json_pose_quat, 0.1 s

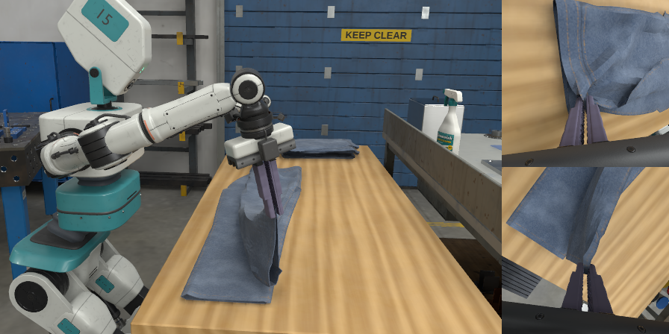R 591 -414 190, 21 12 -97, 83 51 24, 8. L 486 547 39, 1 -42 -91, 2 -91 42, 5. Base. Camera 630 -1309 517, -9 96 -26, 99 10 1
{"right": {"position": [0.591, -0.414, 0.190], "rotation": [0.061, 0.486, 0.866, 0.105], "gripper": 0.008}, "left": {"position": [0.486, 0.547, 0.039], "rotation": [0.216, 0.976, 0.011, 0.003], "gripper": 0.005}, "base": [0.000, 0.000, 0.000]}

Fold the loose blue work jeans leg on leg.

{"right": {"rotation": [0.062, 0.486, 0.866, 0.105], "gripper": 0.006}, "left": {"position": [0.486, 0.548, 0.039], "gripper": 0.006}}
